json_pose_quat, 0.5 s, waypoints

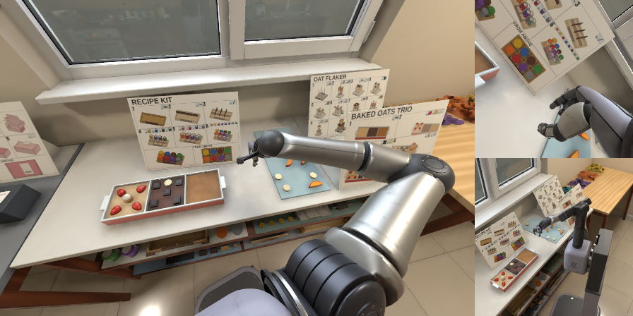R 450 -258 101, 0 0 -100, 97 -26 0, 19, tips 12 17 104, 13 62 105, 5 37 62, -8 34 55. Base. Head -26 49. Camera 120 -36 567, 59 -28 -76, -43 -90 0
{"arm": {"position": [0.450, -0.258, 0.101], "rotation": [0.000, -0.793, -0.610, -0.002], "gripper": 0.019, "thumb": [0.012, 0.017, 0.104], "index": [0.013, 0.062, 0.105], "middle": [0.005, 0.037, 0.062], "ring": [-0.008, 0.034, 0.055]}, "base": [0.000, 0.000, 0.000], "head": [-0.446, 0.857]}

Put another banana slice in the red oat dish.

{"arm": {"position": [0.352, -0.438, 0.092], "rotation": [0.000, -0.943, -0.332, 0.001], "index": [0.013, 0.061, 0.105], "middle": [0.005, 0.037, 0.063]}, "head": [-0.447, 0.857]}
